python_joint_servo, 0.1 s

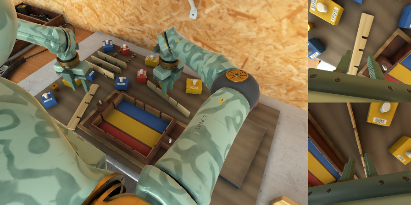R joints 104 10 -102 71 -115 95 -43, 578 -37 90, 0 -1 -100, 97 -25 0, 24. L joints 104 63 -103 132 111 -96 -59, 395 248 95, 0 0 -100, 36 -93 0, 41. Torso joints 221. Base. Camera 114 -270 639, 53 34 -78, 54 -84 0
right.servo_j([1.809, 0.174, -1.784, 1.246, -2.001, 1.656, -0.753])
right.gripper.move(0.024)
left.servo_j([1.823, 1.093, -1.803, 2.310, 1.941, -1.682, -1.037])
left.gripper.move(0.041)
torso.move(0.221)
base.move(0.000, 0.000, 0.000)

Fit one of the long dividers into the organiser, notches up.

right.servo_j([1.776, 0.162, -1.786, 1.213, -2.006, 1.626, -0.756])
left.servo_j([1.798, 1.083, -1.796, 2.252, 1.926, -1.667, -1.093])
left.gripper.move(0.054)
